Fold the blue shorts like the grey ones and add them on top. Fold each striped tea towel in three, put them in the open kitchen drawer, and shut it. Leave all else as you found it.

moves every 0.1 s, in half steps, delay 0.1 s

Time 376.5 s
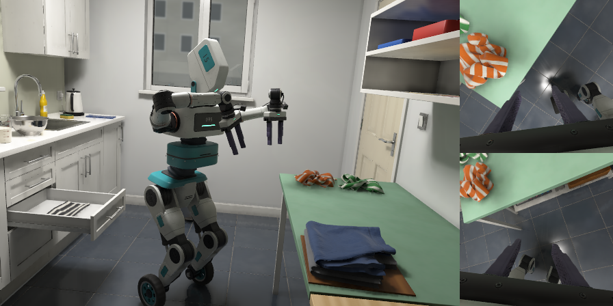C512 R520587686536593512453529416069e436531633 L569585739508599493422502438068e574545812

R503504497 L503502497500500500500 B539500500
B548500500
B555500501
B561500501
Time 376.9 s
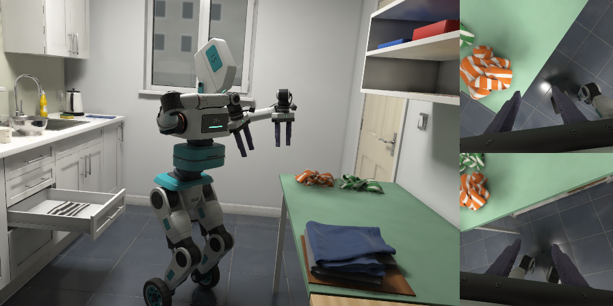C512 R533587674536593512453529416069e451531619 L583586727508599493422502438068e589545799

B564500500
B565500500
B563500500
B560500500
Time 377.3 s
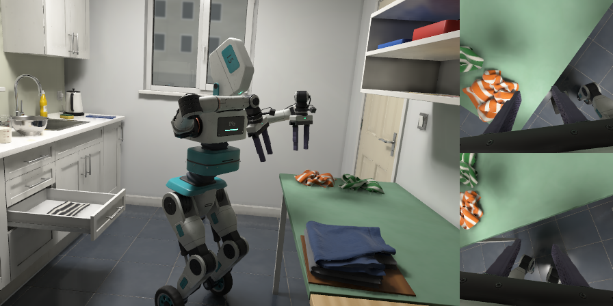C512 R554587655536593512453529416069e472531601 L604586708508599493422502438068e610545780

B554500500
B546500500
B537500500
B527500500
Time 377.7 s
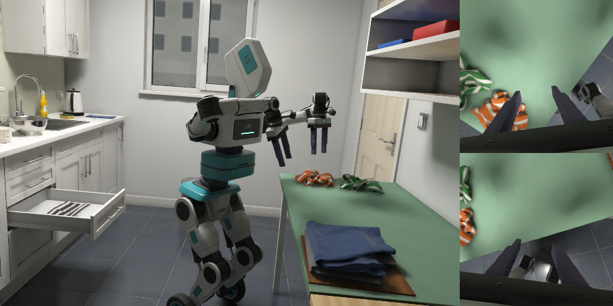C512 R571588640536593512453529416069e488531587 L621586693508599493422502438068e626545766

B515500500
B505500502
B500500509
B499500521
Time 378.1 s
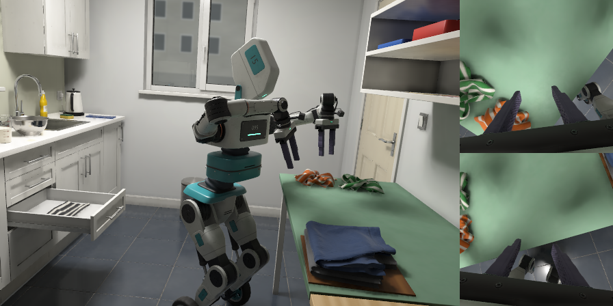C512 R576587637536593512454529416069e492531584 L625586690508599493422502437068e628545765

B500500534
R502500501 L501500502 B500500545
L501500504 B500500555
B501500563
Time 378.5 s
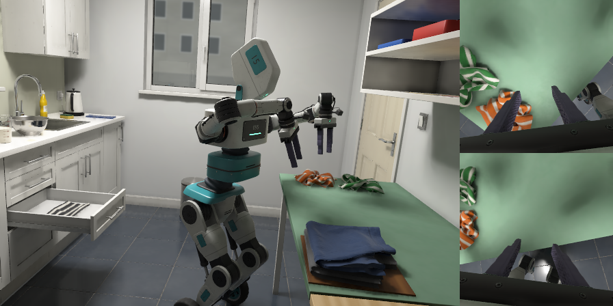C512 R583587645534593516464529412069e508531583 L626586704509599494430502429068e620545781

B501500569
B500500574
B500500576
R499500502 B500500576
